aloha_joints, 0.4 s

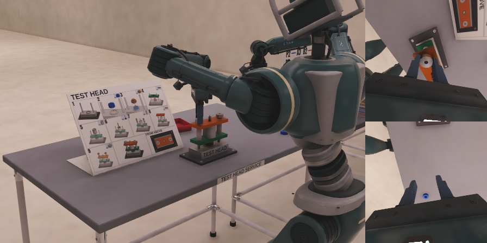R joints 127 49 -125 111 -70 77 133, 422 -230 187, 0 0 -100, 99 17 0, 46. L joints 108 23 -106 95 106 -80 123, 455 61 158, 0 0 -100, 81 -58 0, 28. Torso joints 376. Base. Camera -646 1149 628, 71 -64 -30, -67 -74 0
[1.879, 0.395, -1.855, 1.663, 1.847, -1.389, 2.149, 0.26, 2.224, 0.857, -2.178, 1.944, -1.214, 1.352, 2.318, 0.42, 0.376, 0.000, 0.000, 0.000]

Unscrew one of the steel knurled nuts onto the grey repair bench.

[1.926, 0.382, -1.919, 1.663, 1.890, -1.341, 2.872, 0.00, 2.222, 0.855, -2.178, 1.944, -1.215, 1.350, 2.318, 0.42, 0.376, 0.000, 0.000, 0.000]
